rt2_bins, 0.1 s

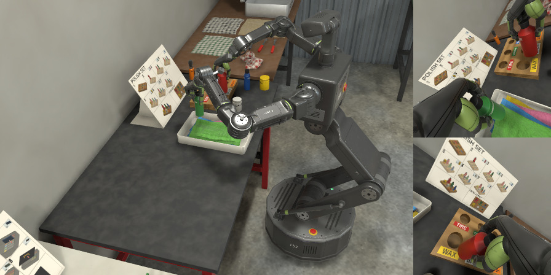R 550 22 162, -1 0 -100, 100 7 -1, 42, tips 15 15 124, 23 73 126, 6 72 125, -10 42 56, -22 42 51. L 541 289 173, 0 0 -100, -89 45 -1, 34, tips 15 -18 125, 24 -68 125, 7 -65 125, -10 -43 56, -22 -42 51. Base. Camera -356 1647 1206, 42 -67 -61, -87 -49 -6

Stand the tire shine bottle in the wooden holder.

0 140 135 128 128 128 131 182 128 128 128 128 128 128 128 128 128 128 128 128 128 128 128 128 128 128 128 128 128 205 128 128 128 128 128 128 128 128 128 128 128 128 128 128 128 128 128 128
